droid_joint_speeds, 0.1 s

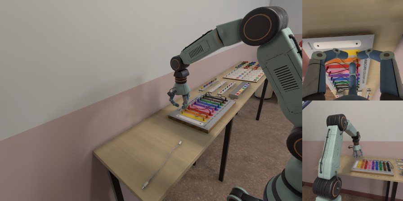R joints 6 13 94 -2 60 29, 486 -59 83, 1 -5 -100, 83 -55 4, 26, tips 0 -21 133, 18 11 133, -18 11 133. Torso joints 87. Base. Camera 53 584 495, 66 -62 -42, -72 -69 -9

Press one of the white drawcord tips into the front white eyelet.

[-0.31, -0.17, 0.25, -0.33, -0.09, -1.30, 0.81, 0.000, 0.000, 0.000, 0.000, 0.000, 0.000, 0.000, 0.000, 0.000, 0.000, 0.000, 0.000, 0.00]
